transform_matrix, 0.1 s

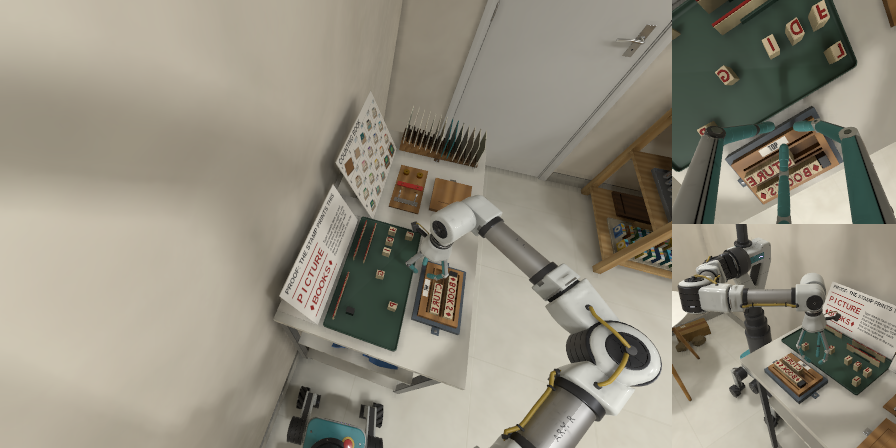R 618 -189 75, 4 -2 -100, 37 -93 3, 34, tips 0 -23 199, 20 12 199, -21 12 200. Camera 188 6 935, 53 11 -84, 20 -98 -1
matrix: 0.930 0.367 0.038 0.618 0.367 -0.930 -0.020 -0.189 0.029 0.032 -0.999 0.075; gripper: 0.034; thumb: 0.000 -0.023 0.199; index: 0.020 0.012 0.199; middle: -0.021 0.012 0.200

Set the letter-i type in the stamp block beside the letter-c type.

matrix: 0.934 0.353 0.053 0.652 0.355 -0.935 -0.016 -0.134 0.044 0.034 -0.998 0.072; index: 0.020 0.011 0.199; middle: -0.020 0.012 0.200
